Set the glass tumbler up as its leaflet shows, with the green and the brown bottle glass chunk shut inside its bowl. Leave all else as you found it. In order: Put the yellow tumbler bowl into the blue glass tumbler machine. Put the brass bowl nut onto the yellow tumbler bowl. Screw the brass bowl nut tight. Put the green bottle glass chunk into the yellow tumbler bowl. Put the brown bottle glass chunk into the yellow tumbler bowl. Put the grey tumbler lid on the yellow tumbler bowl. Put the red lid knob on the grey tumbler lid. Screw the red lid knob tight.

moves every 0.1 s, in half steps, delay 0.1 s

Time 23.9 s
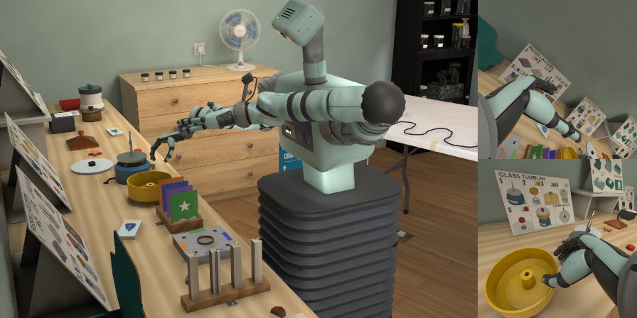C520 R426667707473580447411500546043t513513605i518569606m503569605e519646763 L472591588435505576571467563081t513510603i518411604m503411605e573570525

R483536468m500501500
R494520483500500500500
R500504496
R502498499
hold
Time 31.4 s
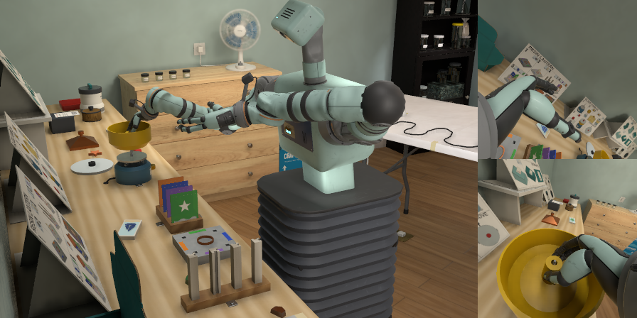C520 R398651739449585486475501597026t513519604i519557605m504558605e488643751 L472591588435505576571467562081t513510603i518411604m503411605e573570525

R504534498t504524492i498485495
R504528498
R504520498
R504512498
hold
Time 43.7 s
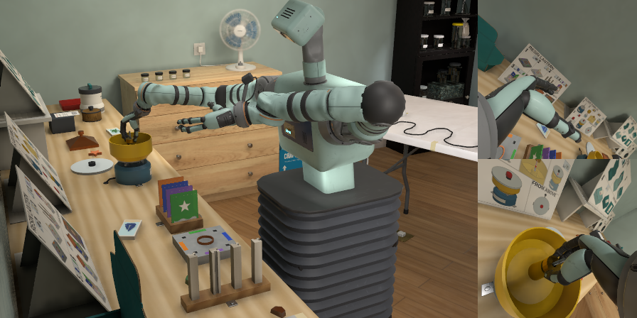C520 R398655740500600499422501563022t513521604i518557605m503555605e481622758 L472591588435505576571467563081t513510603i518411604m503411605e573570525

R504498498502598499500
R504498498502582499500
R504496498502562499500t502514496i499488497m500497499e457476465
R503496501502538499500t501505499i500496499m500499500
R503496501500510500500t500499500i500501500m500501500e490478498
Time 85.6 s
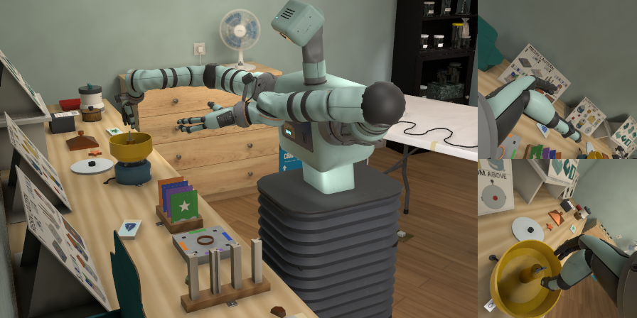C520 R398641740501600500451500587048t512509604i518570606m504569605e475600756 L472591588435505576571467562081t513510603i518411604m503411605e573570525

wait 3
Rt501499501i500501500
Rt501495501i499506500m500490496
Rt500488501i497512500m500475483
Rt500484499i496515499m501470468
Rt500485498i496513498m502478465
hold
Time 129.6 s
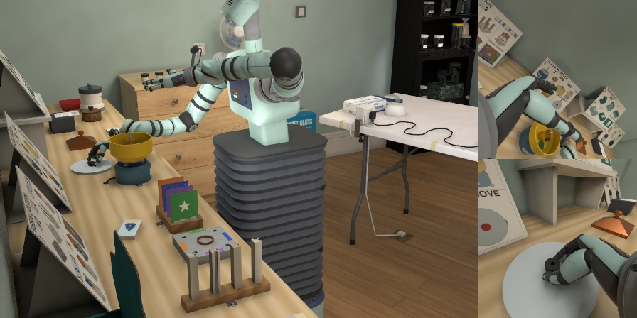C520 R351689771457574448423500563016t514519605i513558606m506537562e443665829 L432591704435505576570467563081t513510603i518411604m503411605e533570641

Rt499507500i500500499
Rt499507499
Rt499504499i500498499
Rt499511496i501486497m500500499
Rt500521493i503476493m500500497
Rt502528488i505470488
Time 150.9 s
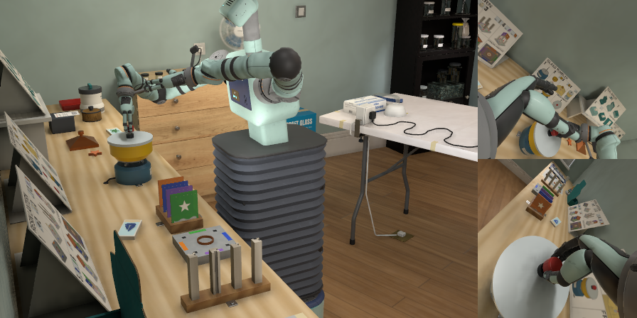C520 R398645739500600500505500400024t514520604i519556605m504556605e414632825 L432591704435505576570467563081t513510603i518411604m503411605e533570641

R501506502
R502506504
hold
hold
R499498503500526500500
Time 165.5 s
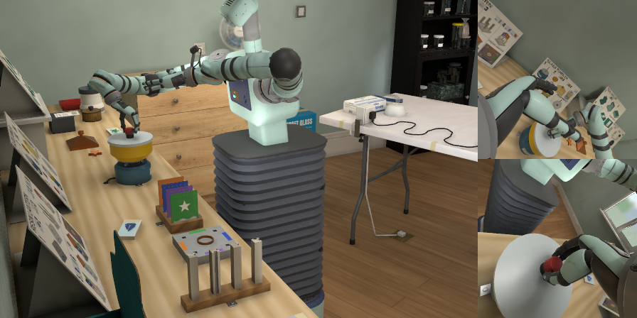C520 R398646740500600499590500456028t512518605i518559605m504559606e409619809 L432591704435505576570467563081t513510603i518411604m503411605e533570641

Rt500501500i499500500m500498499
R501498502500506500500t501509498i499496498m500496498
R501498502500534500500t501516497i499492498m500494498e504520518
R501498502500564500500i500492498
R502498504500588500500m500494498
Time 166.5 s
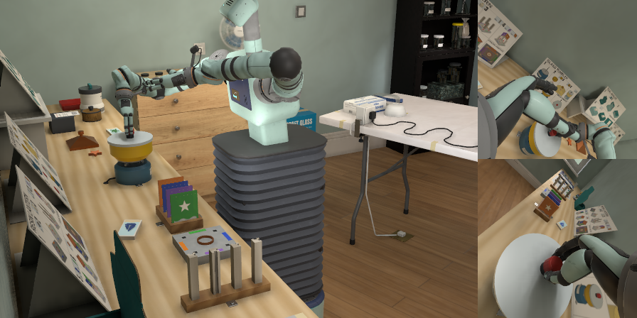C520 R398647740500600501495501400025t512520604i518558605m503558606e413627830 L432591704435505576570467563081t513510603i518411604m503411605e533570641

R501498502498608501500m501492497
R500498500500608500500
R500498500500608500500e483472448
R501498502501606502500
R501498502501594502500
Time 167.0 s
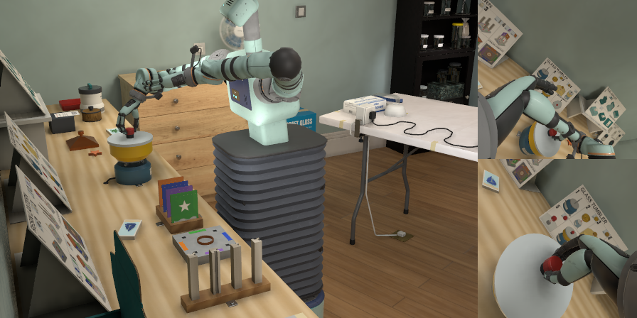C520 R398647739501600500417501445024t513520604i518558605m503557605e410621825 L432591704435505576570467563081t513510603i518411604m503411605e533570641

R501496502503576501500t501514496i499491497m500494498
R499496503503548501500t500505499i500497499m500498499
R499496503501514502500t500499500i500501500m500501500
R502496504500476500500i500502500m500502500
R502498504502444499500t501499500i500503500m500502500
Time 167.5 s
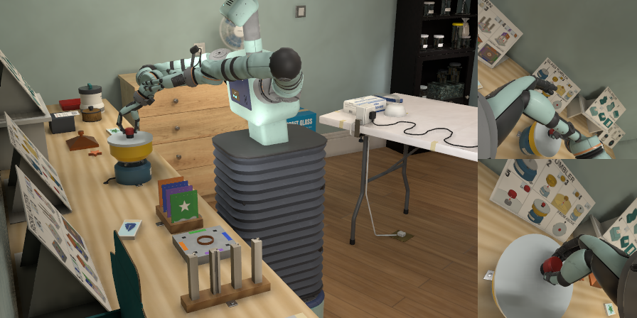C520 R397647739500600499400500496028t512518605i518558605m503558605e408613815 L432591703435505576570467563081t513510603i518411604m503411605e533570641

R502498504502418499500t500498500i500503500m500503500
R503498503500402500500t500496500i500504500m500506500
R503498503498398501500t500497500i500503500e521548556
R503496503498396501500m500503500
R501498502497396499500
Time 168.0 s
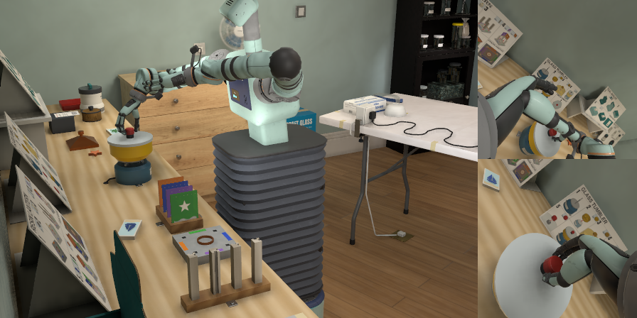C520 R398647740500600501437501422036t513515605i518563605m503564605e412625829 L432591704435505576570467563081t513510603i518411604m503411605e533570641

R501498502497396499500m500499500e507518501
R501496502499396498500
R503498501499396498500e493502461
R503496501500396500500
R503496501500396500500
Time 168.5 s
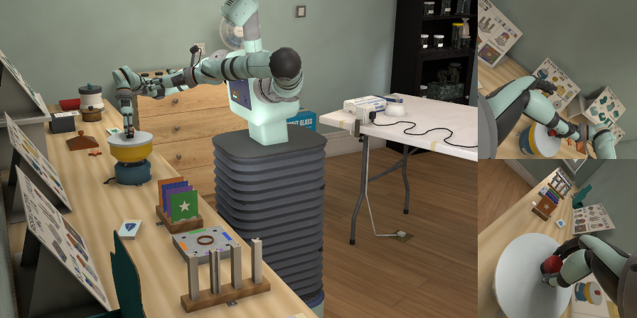C520 R398647740500600500532500405036t513515605i518564605m503563605e412626823 L432591704435505576570467563081t513510603i518411604m503411605e533570641

R503496501500396500500
R501496502500404500500t500503500i500497500m500497500
R501496502500440500500t500505500i500495500m500495500
R503496501503476501500t500505500m500495500
R503496503t500505500i500495500m500495500
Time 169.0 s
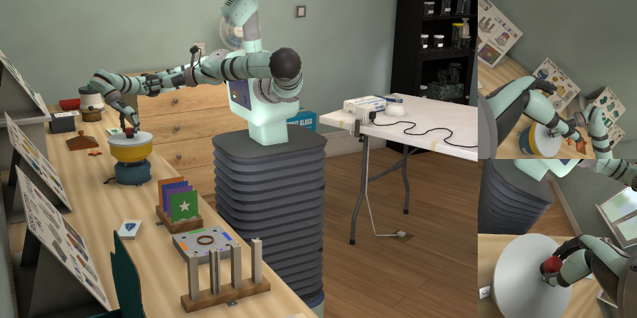C520 R397647740501600499588499453032t513517605i518562605m503561605e409620810 L432591703435505576570467563081t513510603i518411604m503411605e533570641

Rt500502500i500498500m500494500
Rt500504499i500498499m500498499
Rt501511497i500494498m500496498
R501498502500506500500t502518495i499489497m501494497
R502498504500532500500t502519494i499489497e505522520
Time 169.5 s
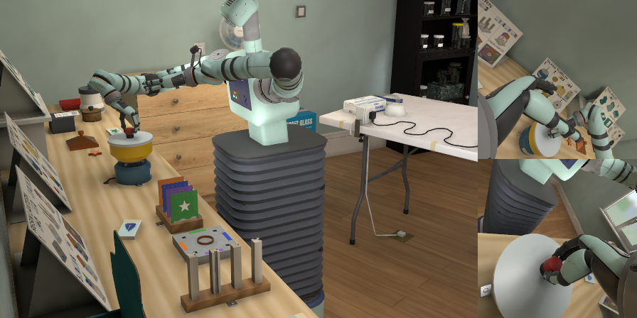C520 R398647740500600500589500454026t513520604i518559605m503558605e409619810 L432591704435505576570467563081t513510603i518411604m503411605e533570641

R502496504500564500500i499488498m501493498
R501496502500588500500t502518495i500488497
R503496501500602500500
R501498502498606501500m500492497e515522566
R501498502498608501500
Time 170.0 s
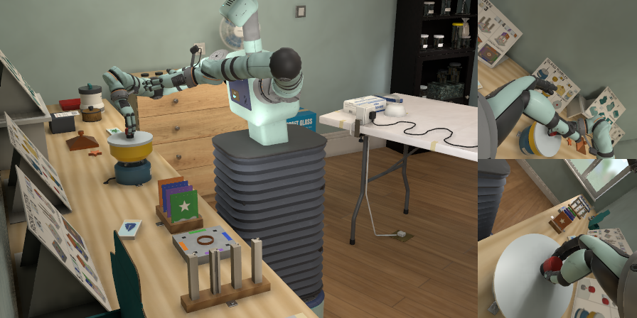C520 R398647740500600501535501406025t512521604i518558605m504559605e411625822 L432591704435505576570467563081t513510603i518411604m503411605e533570641

R501498502498608501500e506498537
R501498502498608501500
R501498502500608500500e493482494
R501498502500608500500
R501496502500608500500
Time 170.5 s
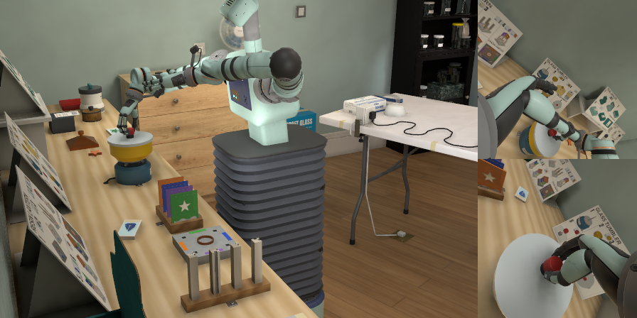C520 R398647739501600501437501422025t512521604i519558605m504558605e412624830 L432591704435505576570467563081t513510603i518411604m503411605e533570641

R501496502501606502500
R501496502501594502500
R501496502501578502500t502514497i499491498m500495499
R501496502501548502500t501505499i499497499m500498499
R501496502501514502500t500499500i500501500m500501500
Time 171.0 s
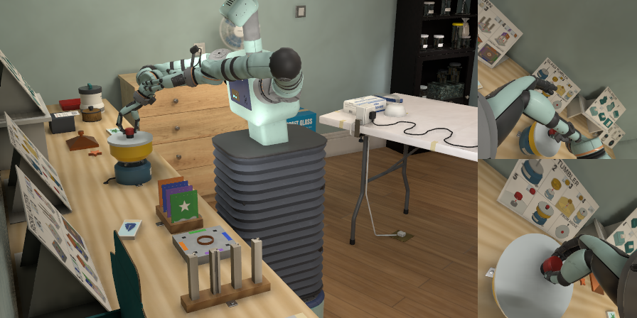C520 R397647739500600499400500499025t512520604i519558605m503558605e407610813 L432591703435505576570467563081t513510603i518411604m503411605e533570641

R502496504500476500500i500502500m500501500e505532515
R502496504500442500500t501499500i500502500m500502500
R502498504500418500500t500498500i500502500m500502500
R503498503500404500500t500497500i500503500m500504500
R502498504498398501500t499496500i500502500m500503500
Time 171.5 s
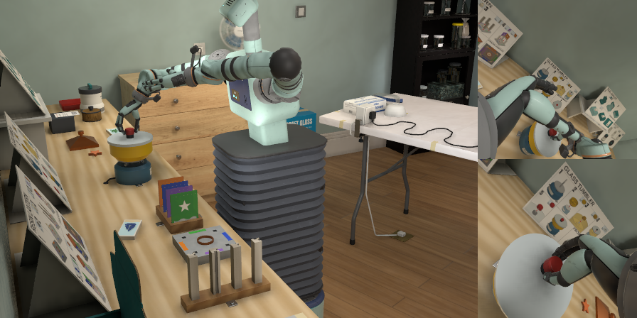C520 R398647739501600501412501453031t513518604i519561605m503561605e409619821 L432591704435505576570467563081t513510603i518411604m503411605e533570641

R502498504498396501500t500497500
R501498502498396501500t500499500e513526525
R501496502498398501500i499501500
R501496502499398498500e501512482
R501496502499396498500
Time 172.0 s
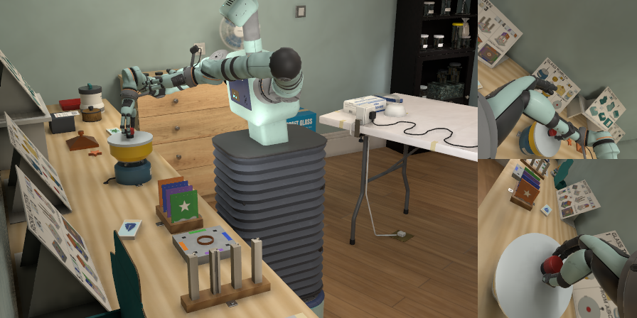C520 R398647740500600501491501400036t512515604i518563605m503563605e413626830 L432591704435505576570467563081t513510603i518411604m503411605e533570641

R503496501498396501500
R503498501500398500500
R501498502500398500500
R501496502500404500500t500503500i500498500m500497500
R503496501500440500500t500505500i500496500m500495500
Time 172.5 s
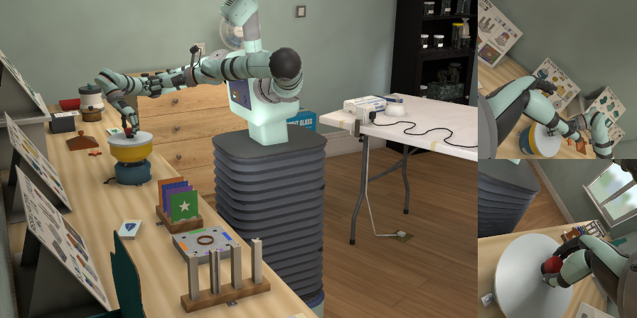C520 R398647740501600499583499445035t512515604i518563605m503563605e409621813 L432591704435505576570467563081t513510603i518411604m503411605e533570641

R503496501503476501500i500496500m500495500
Rt500504500i500496500m500495500
Rt500499500i500496500m500495500
Ri500496500m501500500
Rt501504499i500499500m500498499
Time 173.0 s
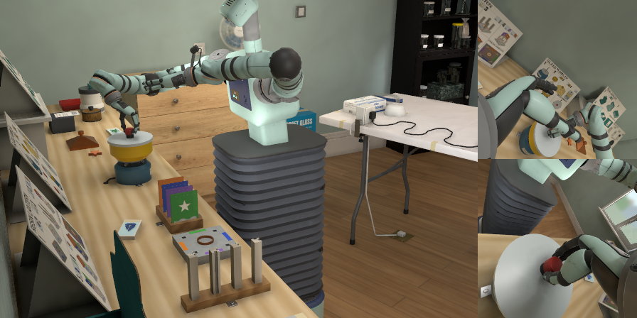C520 R398647740500600500589500454028t512518605i518558605m503558606e409619810 L432591704435505576570467563081t513510603i518411604m503411605e533570641

R501498502500506500500t501512497i500494498m500496498
R501498502500532500500t501515497i500493498m500495498e505522520
R501498502500562500500
R501498502500586500500i499493498
R503498501500600500500t501513497i499492498m500494498
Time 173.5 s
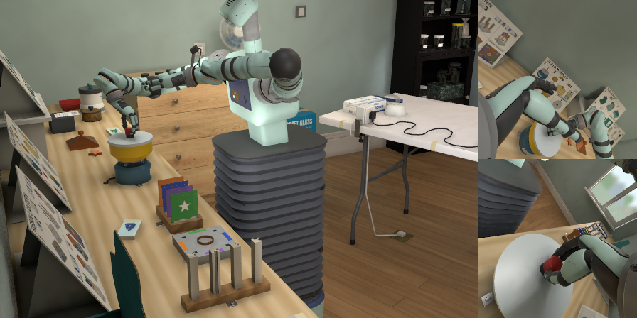C520 R398647740500600501561500421025t513520604i518558605m503558605e410624819 L432591704435505576570467563081t513510603i518411604m503411605e533570641

R501498502498606501500t501515496i499490497m500493498e515520566
R501498502498608501500t501517495i499489497
R501498502500608500500e506498537
R500498500500608500500m501492498
R498498501498608501500
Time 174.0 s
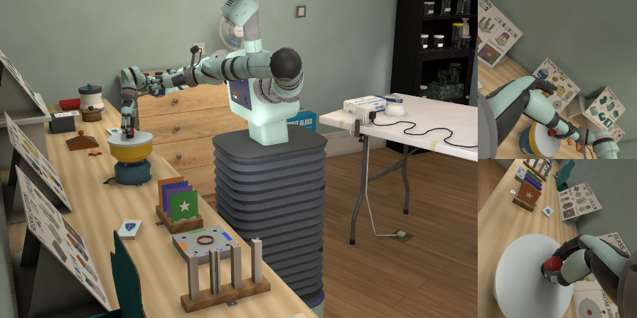C520 R398647739501600501463501407024t512521604i518558605m503558605e412624831 L432591704435505576570467563081t513510603i518411604m503411605e533570641

R499498503498608501500e488478470
R499498503500608500500
R499498503500604500500
R499498503500594500500
R499496503501576502500t500513497i500491498m500495498
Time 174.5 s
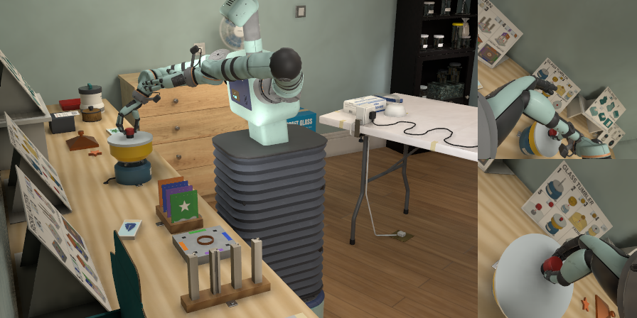C520 R398647739501600500404501471024t513521604i518558605m504557605e409617821 L432591703435505576570467563081t513510603i518411604m503411605e533570641

R500496504501546502500t500505499i500497499m500498499
R502496504500514500500t500500499i500501500m500501500
R502496504500476500500t500499500i499502500m500502500
R502498504499444498500t500499500i499502500m500502500
R503498505499418498500t500498500i500503500m500503500
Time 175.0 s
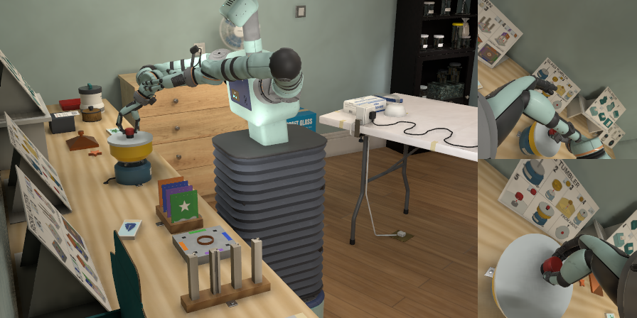C520 R397647739501600500402501479029t514518604i517559605m504559605e408614817 L432591704435505576570467563081t513510603i518411604m503411605e533570641

R504498505498402501500t499497500i500503500m500503500
R502496504498396501500i500503500e522550558
R501496502498396501500t500499500
R503498501497396499500m500501500
R501496502497396499500i500499500m500502500
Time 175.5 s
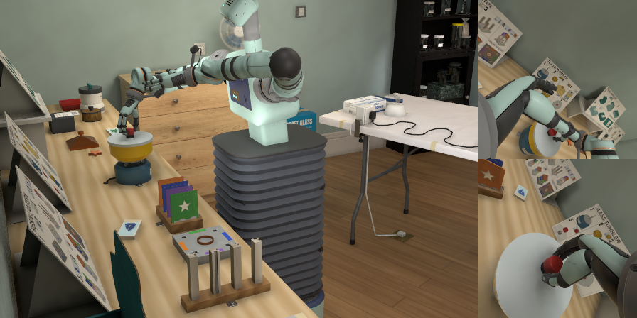C520 R398647740500600502453502412034t513516604i517563605m504562605e412624830 L432591704435505576570467563081t513510603i518411604m503411605e533570641

R498496501497396499500i501500500e501514482
R500496500497396499500t500499500m500501500
R503496501497398499500
R503496501498398501500t499499500
R503496501500398500500i499500500
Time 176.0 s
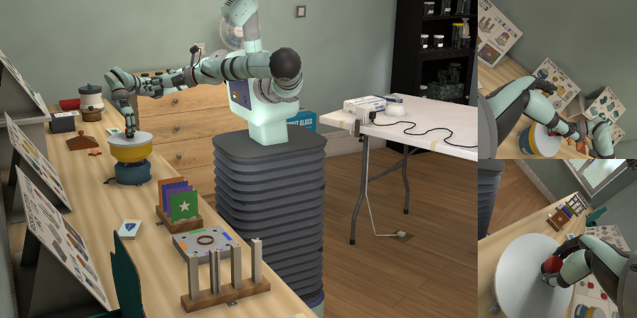C520 R398647740500600500558500418036t513515604i518563605m504564605e411624821 L432591704435505576570467563081t513510603i518411604m503411605e533570641

R501496502500404500500t499503501i499498501m500497500
R501496502500438500500t500505501i500496501m500495500
R503496501503476501500t500505500i500495500m500495500
Rt500506500i500493500m500495500
Rt500501500i500493500m500495500
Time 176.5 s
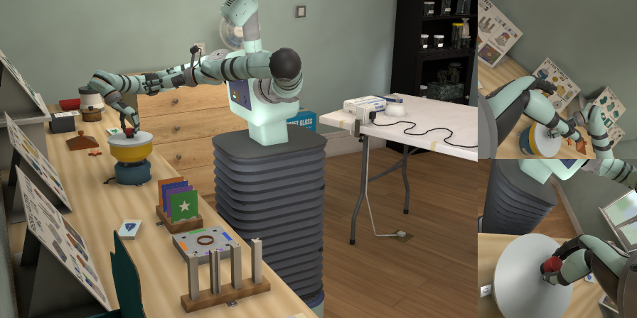C520 R398647740500600500589500455029t513518605i518559606m504559605e409619810 L432591703435505576570467563081t513510603i518411604m503411605e533570641

Rt500502499i500498499m500499499
Rt501510498i500495498m500497499
R501498502500506500500t502518495i499491497m500496498
R501496502500532500500t502522494i499488497m500494498e507522519
R501496502500562500500
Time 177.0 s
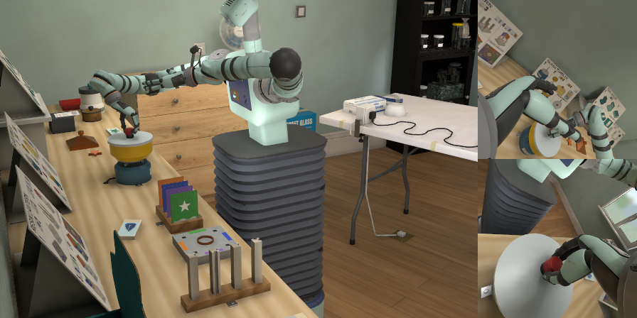C520 R398647740500600501586500450026t513519604i518557605m503558605e409619810 L432591704435505576570467563081t513510603i518411604m503411605e533570641

R503496501498588501500i499487496m500493498
R503496501498602501500
R500496500500606500500
R500498500500608500500e511506552
R500498500498608501500
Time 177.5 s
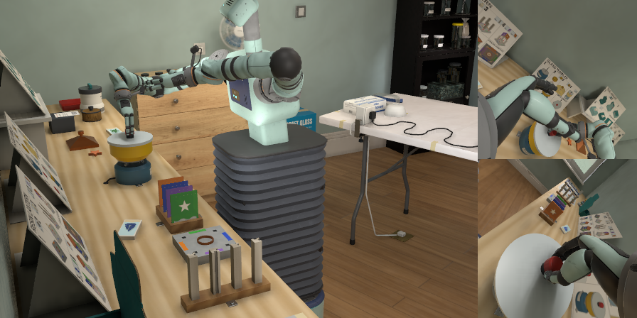C520 R398647740500600501514501401025t513520605i517558605m503558605e412625826 L432591704435505576570467563081t513510603i518411604m503411605e533570641

R500496500498606501500
R499496503500606500500e492482493
R499496503500608500500
R498496501500608500500
R499496503500606500500
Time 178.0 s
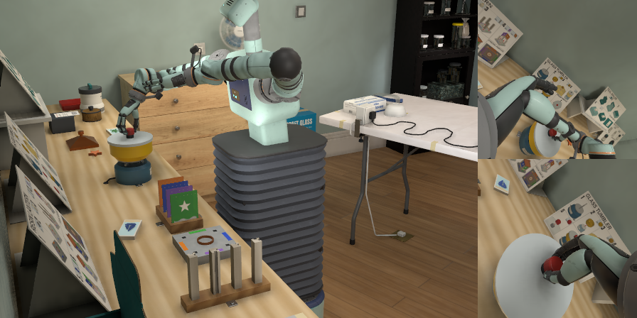C520 R398647739501600500416501445025t513520605i517557605m503558605e410619825 L432591703435505576570467563081t513510603i518411604m503411605e533570641

R499496503499594503500
R499496503499576503500t500515496i500490497m500495498
R500496504500546500500t500505499i500497499m500498499
R500496504500514500500t500499500i500501500m500501500
R500496504500476500500i500502500m500502500
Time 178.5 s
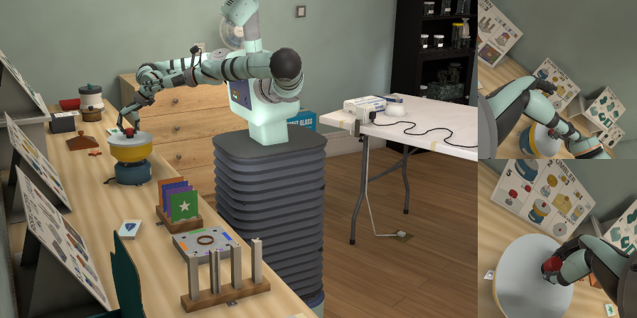C520 R397647739500600500400500499026t513519605i518558605m503558605e407609813 L432591703435505576570467563081t513510603i518411604m503411605e533570641

R502496504500444500500t500499500i500502500m500502500e509556540
R504498505499418498500t500499500i500503500m500503500
R503498503499402498500t500496500i500505500m500505500
R503496501498398501500t500497500
R502496504498398501500t499498500
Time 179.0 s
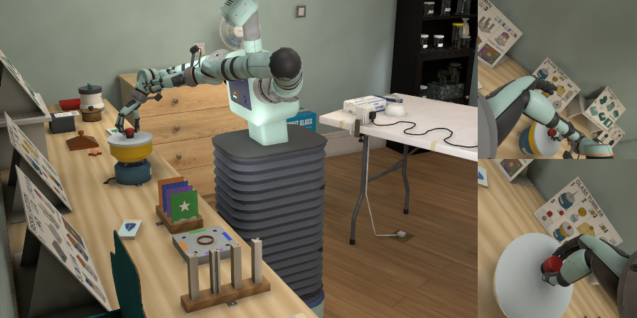C520 R398647739501600501423501437034t513516605i518563605m503562605e410620825 L432591704435505576570467563081t513510603i518411604m503411605e533570641

R502498504498396501500e515526528
R501498502497396499500
R500496500497398499500i500499500e501514482
R501496502497398499500
R503496501499398498500
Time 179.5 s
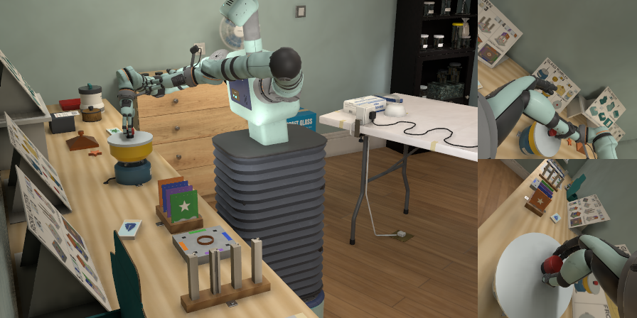C520 R398647740500600501510501401037t513514605i518564605m503564605e413625830 L432591704435505576570467563081t513510603i518411604m503411605e533570641

R503496501500398500500
R503496501500398500500t500501500e489478424
R501496502500404500500t500504500i500497500m501497500
R501496502500440500500t500506500i500495500m501495500
R503496501500478500500t500506500m500495500
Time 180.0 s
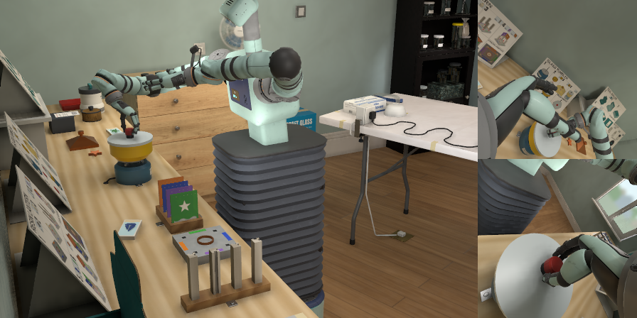C520 R398647740500600499586499448034t513516605i518562605m503563605e410621813 L432591704435505576570467563081t513510603i518411604m503411605e533570641

Rt500505500i500495500m500495500
R502498504503498501500t500500499i500499500m500495500
Rt500505499i500498500m500499500
Rt501512497i500493498m500497498
R501498502500506500500t502519495i499489497m500495498
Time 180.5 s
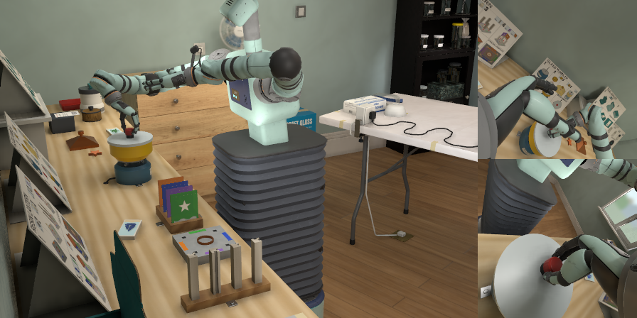C520 R398647740500600500588500453028t512519605i518559606m503559606e409619810 L432591704435505576570467563081t513510603i518411604m503411605e533570641

R501496502500532500500t502520494i499488496m500494497
R501496502500562500500m500494498
R503496503498586501500
R503496501498600501500e512528569
R501496502500606500500
